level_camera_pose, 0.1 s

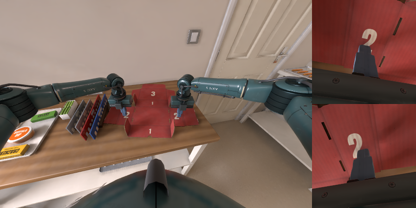R 134 446 404, 1 100 0, 100 -1 -3, 0. L -182 447 413, 0 100 0, 100 0 -2, 0. Base. Head 0 42. Camera 475, 0 67 74, 100 0 0
R533612351501600500600499497000 L454612353500600500600500498000 B500500500 E500500

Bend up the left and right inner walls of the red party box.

R532614351501600500600499497000 L454614354500600500600500497000
